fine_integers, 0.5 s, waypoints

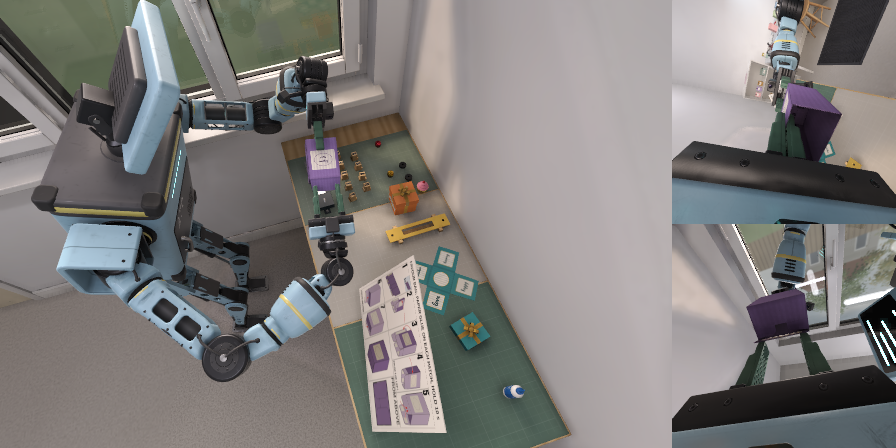R 534 -101 428, -2 93 37, -99 -7 10, 45. L 528 10 469, 1 -93 -36, -12 36 -93, 0. Base. Camera 559 -599 1142, -1 49 -87, 99 -8 -6
53362,-10078,42809,-8978,9788,14817,4511,52759,971,46943,1658,-25429,17384,24,0,0,0

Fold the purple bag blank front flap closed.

53129,-8079,42017,-8986,9805,14822,4511,52755,1013,46999,1651,-25425,17403,1,3,4,0
